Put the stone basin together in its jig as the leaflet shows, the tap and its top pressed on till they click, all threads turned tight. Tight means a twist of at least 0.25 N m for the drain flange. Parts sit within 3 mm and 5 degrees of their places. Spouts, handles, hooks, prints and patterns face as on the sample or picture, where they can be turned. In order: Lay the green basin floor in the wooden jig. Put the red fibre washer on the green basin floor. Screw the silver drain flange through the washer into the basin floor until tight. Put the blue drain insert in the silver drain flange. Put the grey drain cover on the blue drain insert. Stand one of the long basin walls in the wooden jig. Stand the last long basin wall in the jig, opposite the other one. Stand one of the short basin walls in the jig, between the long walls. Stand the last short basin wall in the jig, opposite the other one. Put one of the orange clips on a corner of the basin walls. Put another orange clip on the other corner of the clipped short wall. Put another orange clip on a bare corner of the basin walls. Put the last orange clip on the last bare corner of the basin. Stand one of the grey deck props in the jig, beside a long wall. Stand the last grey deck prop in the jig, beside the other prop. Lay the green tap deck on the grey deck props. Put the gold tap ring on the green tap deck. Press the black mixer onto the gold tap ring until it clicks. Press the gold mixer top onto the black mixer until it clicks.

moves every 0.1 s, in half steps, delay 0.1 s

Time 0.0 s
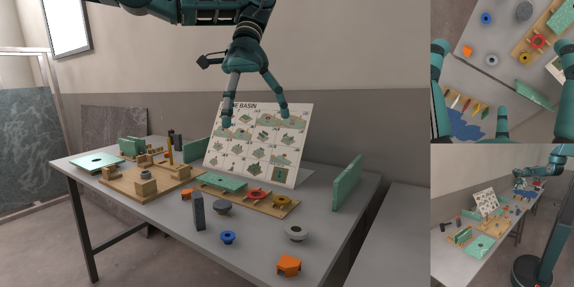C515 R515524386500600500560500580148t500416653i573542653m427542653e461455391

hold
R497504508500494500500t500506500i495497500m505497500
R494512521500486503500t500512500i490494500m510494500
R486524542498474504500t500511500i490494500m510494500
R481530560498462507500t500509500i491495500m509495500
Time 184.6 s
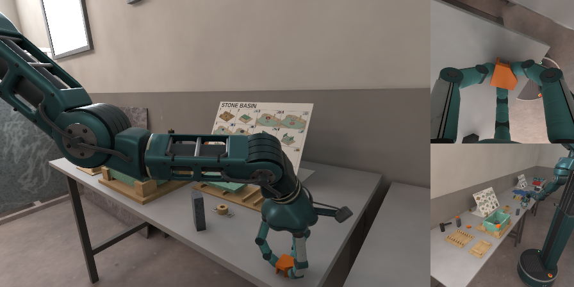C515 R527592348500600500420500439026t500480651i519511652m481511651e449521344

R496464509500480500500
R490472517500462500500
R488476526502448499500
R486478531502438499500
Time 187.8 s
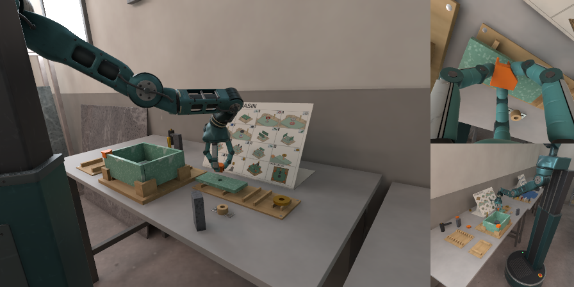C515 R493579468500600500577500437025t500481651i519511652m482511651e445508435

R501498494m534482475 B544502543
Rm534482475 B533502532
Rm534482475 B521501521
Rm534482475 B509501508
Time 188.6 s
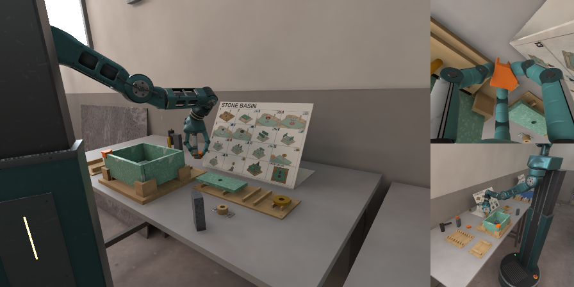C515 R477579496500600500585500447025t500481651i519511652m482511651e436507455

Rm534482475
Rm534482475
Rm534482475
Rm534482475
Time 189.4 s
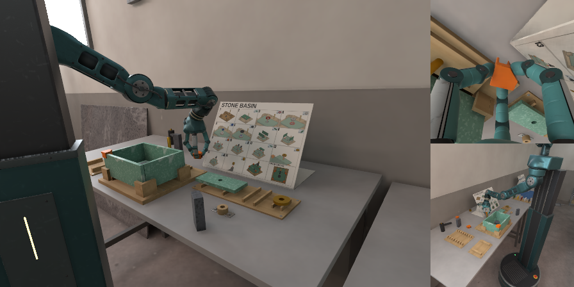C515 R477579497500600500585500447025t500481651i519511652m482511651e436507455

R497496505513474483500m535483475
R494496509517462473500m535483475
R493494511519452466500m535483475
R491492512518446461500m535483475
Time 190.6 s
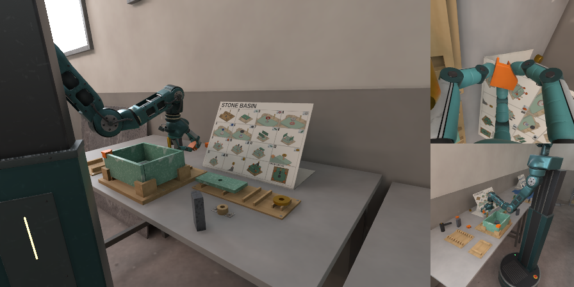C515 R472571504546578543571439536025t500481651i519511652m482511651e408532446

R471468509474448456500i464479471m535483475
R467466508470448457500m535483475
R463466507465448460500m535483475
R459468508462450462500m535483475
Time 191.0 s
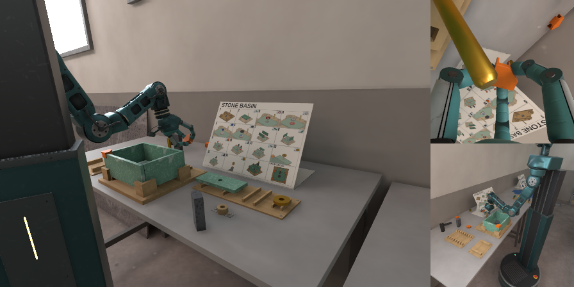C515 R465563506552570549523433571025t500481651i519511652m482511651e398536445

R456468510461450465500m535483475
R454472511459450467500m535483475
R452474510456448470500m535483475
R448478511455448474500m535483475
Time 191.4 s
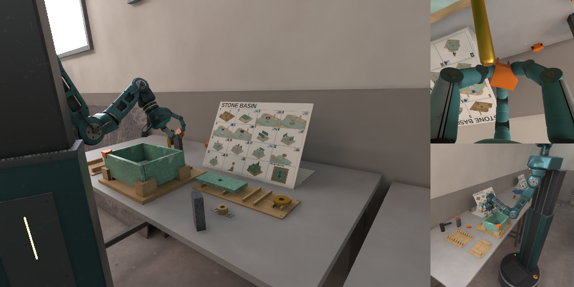C515 R456557508552571548479457588025t500481651i519511652m482511651e391537445

R446484511454448480500t501527484m535483475
R446490511453448484500t501527484m535483475
R446494511452446488500t501527484m535483475
R446498509452444492500t501527484m535483475
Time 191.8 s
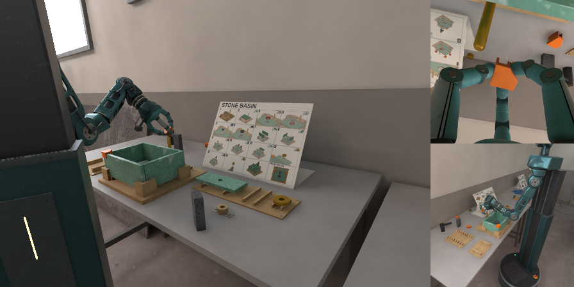C515 R444554510545579541442492581025t500481651i519511652m482511651e386538447

R447500507454444494500t501527484m535483475
R449502506455442499500t501527484m535483475
R453504505458440502500t501527484m535483475
R458504504460438504500t501527484m535483475
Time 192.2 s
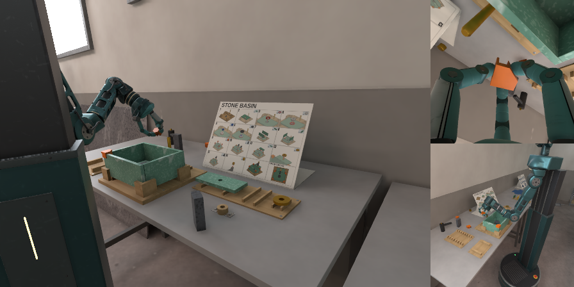C515 R433554511533590528414516549025t500481651i519511652m482511651e384538448

R461506500463436507500t501527484m535483475
R465502499466436510500t501527484m535484475
R469502498468434512500t501527484m535484475
R473500499472434513500t501527484m535484475
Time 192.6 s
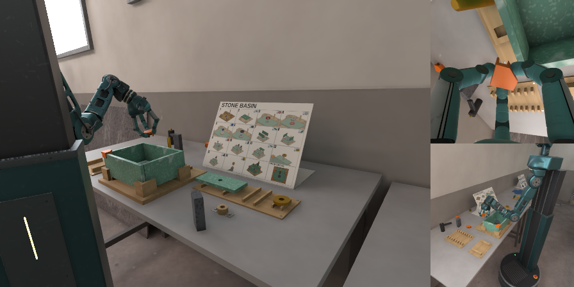C515 R425555511518597515402518501025t500481651i519511652m482511651e384537448

R476500498476436514500t501527484m535484475
R478500497478438515500t501527484m535484475
R484508498484452514500t501527484m535484475
R492520498491472510500t501527484m535484475
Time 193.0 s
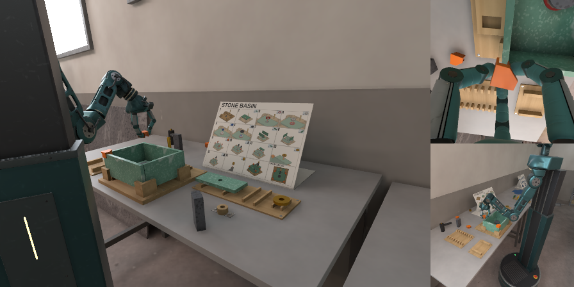C515 R419556511503600503411504455025t500481651i519511652m482511651e386537450

R496522499497486505500m535484475
Rt501526485m535484475
Rt501526485m535484475
Rt501525485m534484475
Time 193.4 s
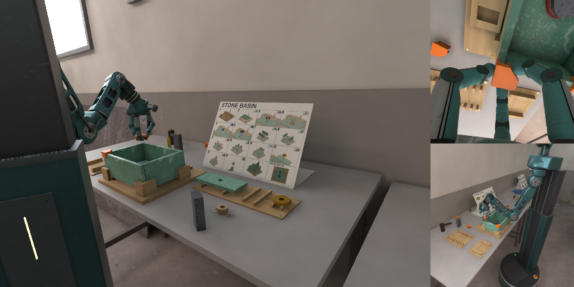C515 R418559511500600500416500446025t500482651i519511652m482510651e386537448

Rt501525485m534485476
R502502500500502498500t501525485i463478470m534485476
R503504503499504498500t501525486m534485476
R503508503499504498500t501525486m534485476
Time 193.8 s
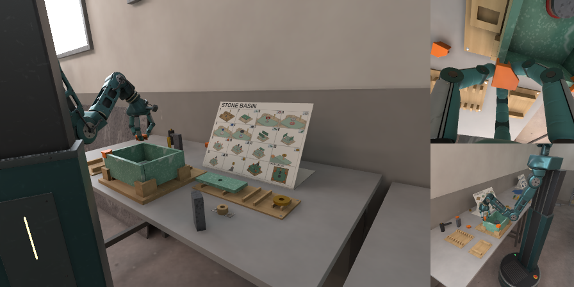C515 R418559511500600500415500447024t500482651i520511652m482510651e386537448

R502510500t501525486m534485476
R500512500t501524486m534485476
R500510500t501524486m534485476
R500512500t501524486m534485476
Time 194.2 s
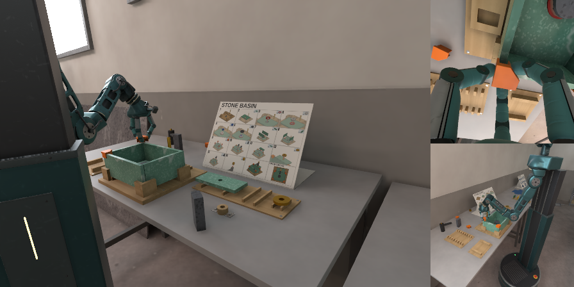C515 R419561511501600500414501449024t500482651i520511652m482510651e386537448

R500512500t501524486m534486476
R500512500t501524486m534486476
R500510500t501524486m534486476
R500514500t501524486i462478469m534486477
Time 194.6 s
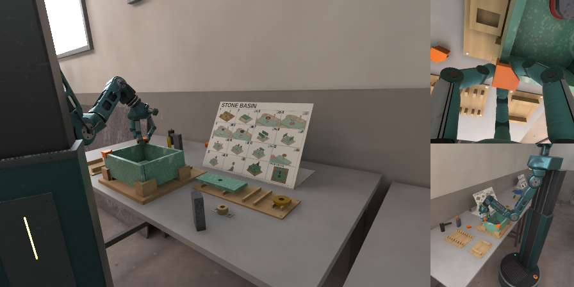C515 R419563511501600500414501448025t500482650i520511652m482510650e385538447

R500520500t501524486m534486477
R500522498t501524487m534486477
R500520498t501523487m534486477
R500520498t501523487m534486477
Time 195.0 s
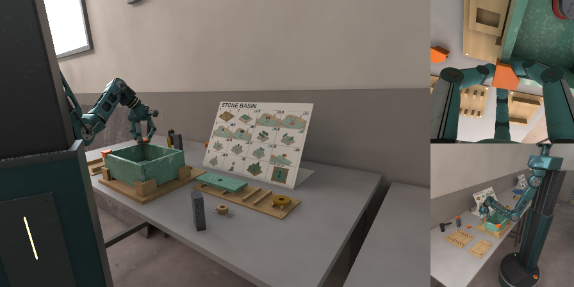C515 R419565511501600500414501448024t500482650i520511652m482510650e385538446

R500520498t501523487m534486477
R500520498t501523487m534487477
R500524498t501523487m534487477
Rt501523487m534487477
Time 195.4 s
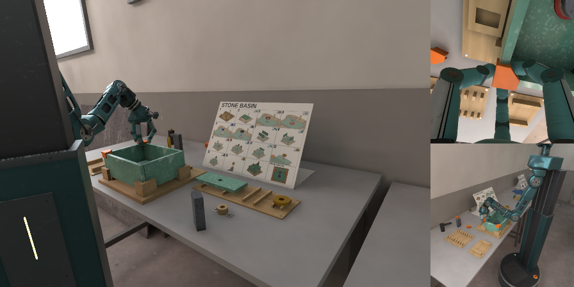C515 R419567511502600501414502448024t500482650i520511651m482510650e385538446

Rt500526484i464479473m533481475
R501502504500500500500
hold
hold
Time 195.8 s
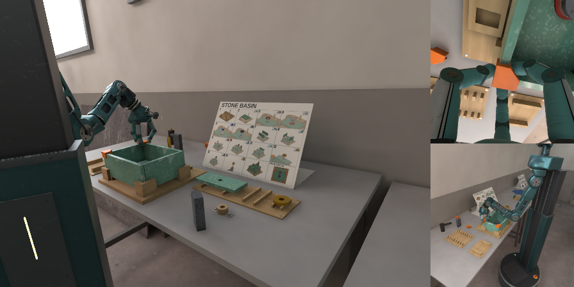C515 R419567511502600500414502449024t500482650i520512651m482510650e385538446

hold
hold
hold
Rt500516492i476486487m521488488
R501502502t500503499i495497499m504498499
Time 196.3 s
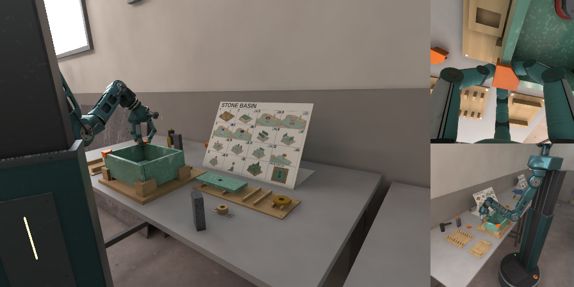C515 R419566511502600501414502448026t500482650i521512652m482510651e385538446

Rt500499500i500500501m499500500
Rt500499500i501500500
Rt500498499i501500499m499501499
R502502500t500498500i501500499m499501500
Rt500493501i503502500m495503501
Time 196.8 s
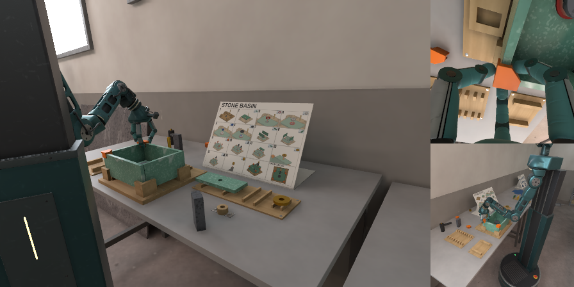C515 R419567512502600501414502448031t500480650i523513652m480512651e385538446

Rt500492502i504502500m493504502
Rt500493501
Rt500496501i501501500m497502501
Rt500497500
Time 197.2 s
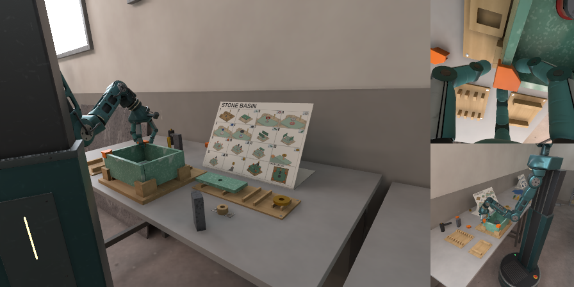C515 R419567512502600501414502448044t500471652i527515652m474515652e385538445

hold
R500496500t500497500i501501500m499501500
R500482500
R501464502
R509458521500496500500
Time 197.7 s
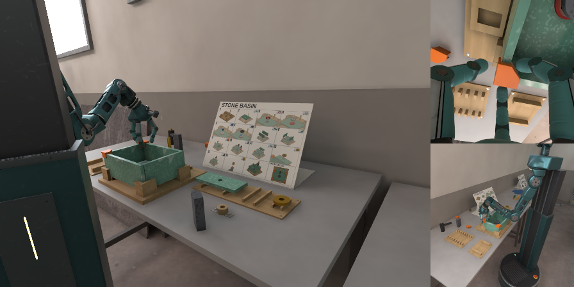C515 R419563512502600501414502448047t500468652i528516652m473516653e385538447

R520464542498492501500
R533490566498488501500
R539518582498484501500
R539544588500482502500
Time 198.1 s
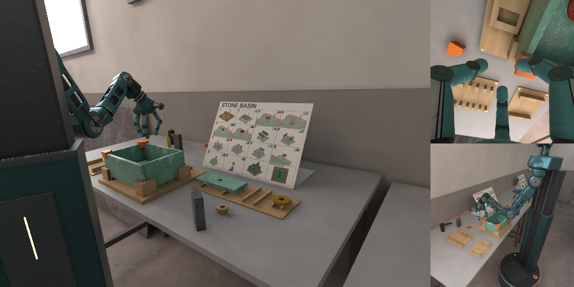C515 R425561524501600499419500442047t500468652i528516652m472516653e390532458

R538558586502484500500
R536566579502484500500
R533568574502486500500
R529564565502488500500
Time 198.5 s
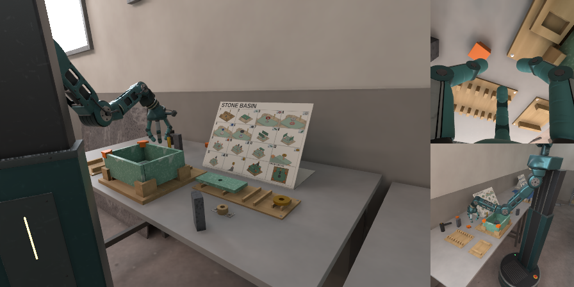C515 R433573541500600498426499433048t500468652i528516652m472516653e396524469

R523558555504490499500
R514550534504492499500
R506542516
R501526502
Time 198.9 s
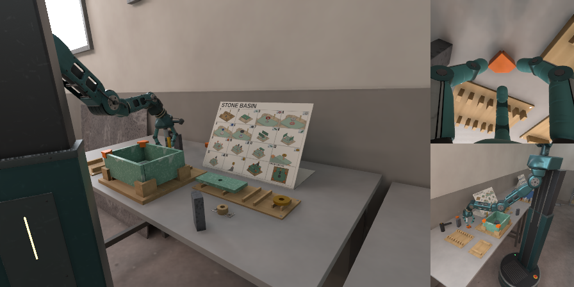C515 R436584549499600499430499429048t500468652i528516652m472516653e399518476

R500508500
hold
hold
R500514500
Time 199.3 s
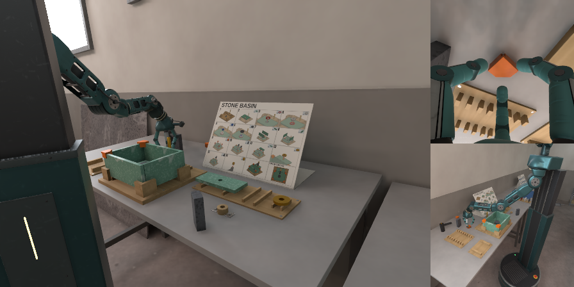C515 R436585549500600500430500429048t500468652i528516652m472516653e399518476

R498528500
R498532500
R498528500
R500516500
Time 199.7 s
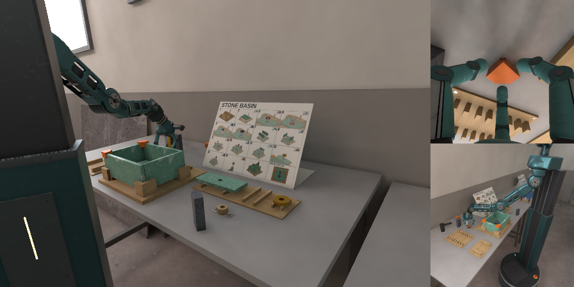C515 R436591549500600500430500429048t500468652i528516652m472516653e400517477

hold
R500500500
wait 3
Rt500504500i496498500m505497500
Rt500510500i491495500m510494500
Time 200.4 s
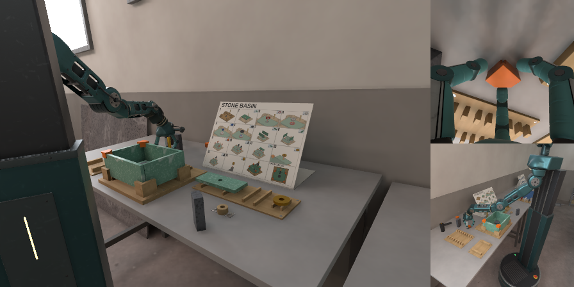C515 R436592549500600500430500429046t500469652i527516652m473516653e400516477

Rt500511500i490494500m511494500
Rt500511500i490494500m510494500
Rt500501500i501500500m501500499
Rt500510495i486492492m515491491
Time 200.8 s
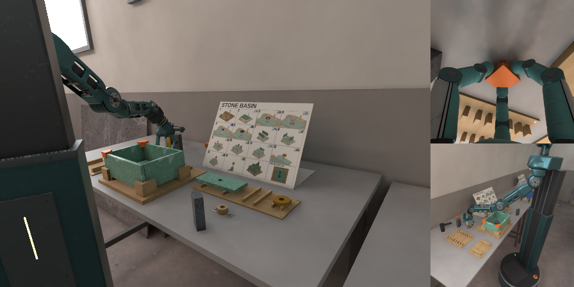C515 R436592549500600500430500429030t500478653i521512654m480511654e400516477

Rt500521488i472484481m529483480
Rt500530482i463479471m537479470
Rt500528483i464480473m536479472
hold
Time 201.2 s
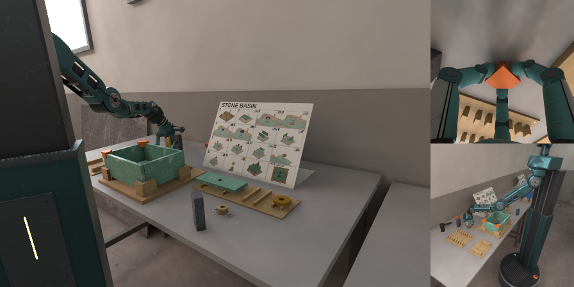C515 R436592549500600500430500429025t500480651i519511651m482510652e400516477

Rt500527484m536479472
hold
hold
R500480498
R500460492500502500500
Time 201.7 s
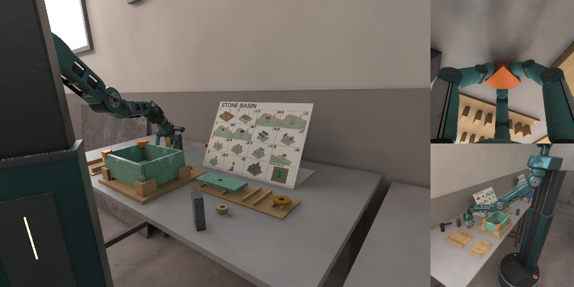C515 R436590549500600500430500429025t500480651i519511651m482510652e400517476

R502446469500510500500
R502438443498518500500
R505430417498526500500
R505422400498532500500
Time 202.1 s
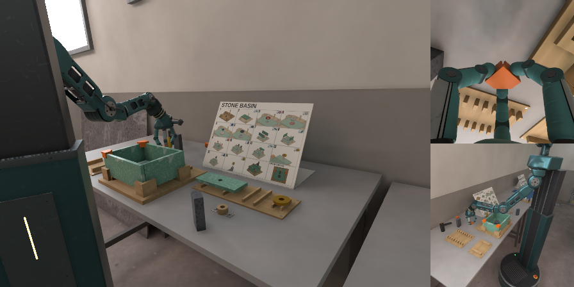C515 R437578538500600500422500437025t500480651i519511651m482510652e397526467

R506422388498536501500
R505424384498538501500
R504434379498538500500
R503442375498540500500
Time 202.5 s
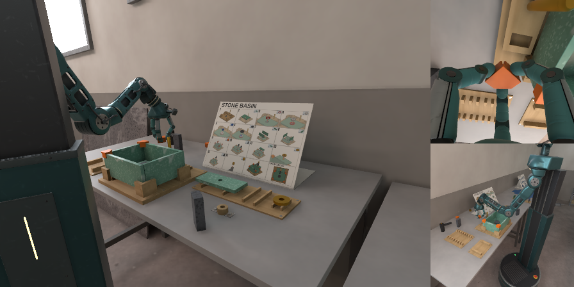C515 R438562515501600501409501460025t500480651i519511651m482510652e394533454

R500456368498542500500
R499468366498542500500
R498482361498544500500i465481474
R498492361498544500500
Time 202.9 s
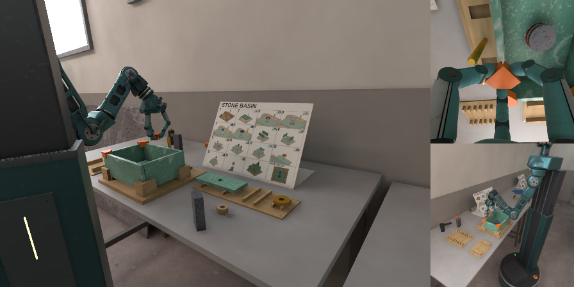C515 R437555490501600501401501485025t500480651i519511651m482510652e392537445

R498500361498546501500
R498504363498548501500
R497504367498548501500i465481474
R494504377498546501500i465481474
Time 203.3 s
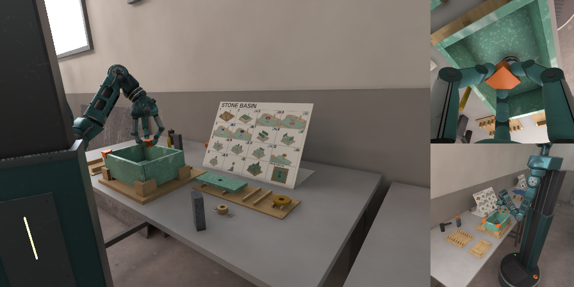C515 R437555458501600501402501522025t500480651i519511651m482510652e384542428

R496504396498540501500i465481474
R496506417498534501500i465481474
R499516446498522501500i465482474
R499526471498512500500i465482474
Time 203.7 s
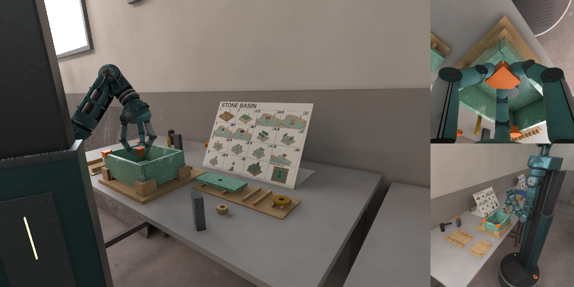C515 R436556441500600501410499544025t500480651i519511651m482510652e379542421

R499520487i465482474
R499508496498502500500i465482474
Ri465482474m537480471
Ri465482474m537480471
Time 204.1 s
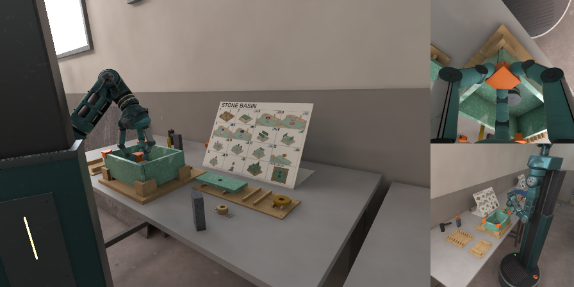C515 R435559439500600500411500546025t500480651i519511651m482510652e376543420

Ri465482474m537480471
R502502500496498499500i465482474m537480471
R502504500494498499500i465482474m537480471
R500508500i465482474m537480471
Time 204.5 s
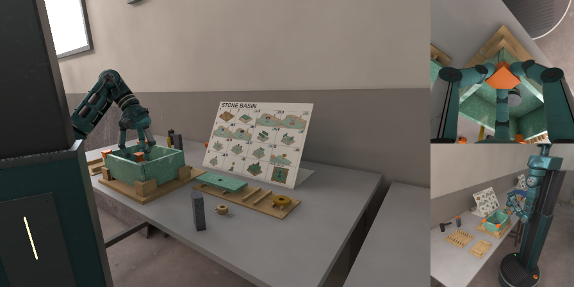C515 R436559439501600498411502546025t500480651i519511651m482510652e376543420

R500510500i465482474m537480471
R500512500i464482474m537480471
R500512500i464482474m537480471
R498512500i464482474m537480471
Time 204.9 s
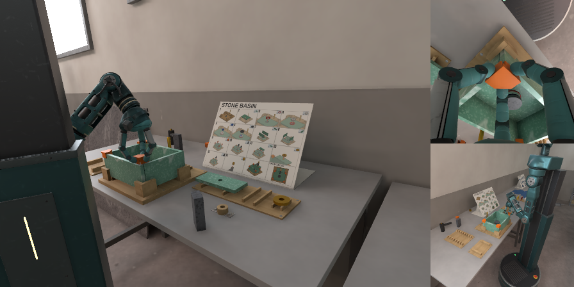C515 R436562439501600497411502546025t500480651i519511651m482510652e375542419

R500512500i464482474m537480471
R500512500i464482474m537480471
R500512500i464482474m537480471
R500514500i464482474m537480471
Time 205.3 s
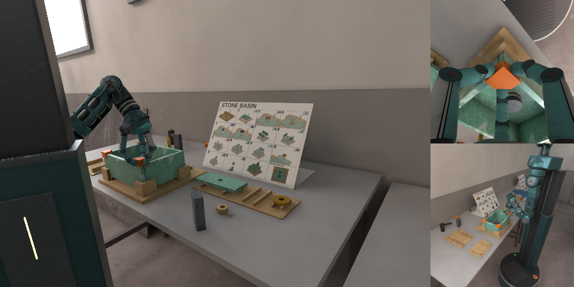C515 R435564439501600497411502546025t500480651i519511651m482511652e374542418

R502516499i464483474m537480471
R502516499i464483474m537480471
R502518499i464483474m537480471
R500518500i464483474m537480471
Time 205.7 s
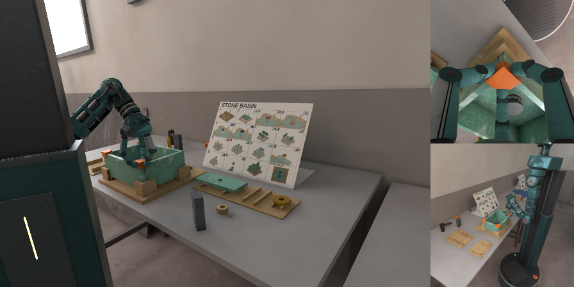C515 R436566439501600497411502546025t500480651i518511651m482511652e373542417

R500518498i464483474m537480471
R500520498i464483475m536480473
R500522498
R502500500
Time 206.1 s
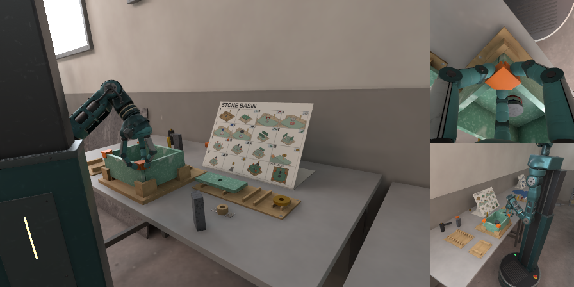C515 R436567439502600498411502546025t500480650i518511651m482510651e372542417

R502500500500500502500
hold
hold
hold
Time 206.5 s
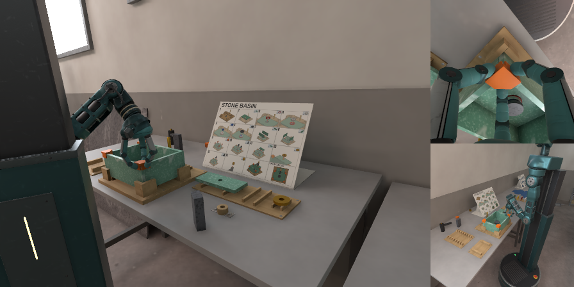C515 R436566439501600498411502546025t500480651i519511651m482510651e372542417

hold
R500502500t500525485i467481475m535480474
Rt500513494i482490491m518489490
R500500500t500499500i499500500m501500500
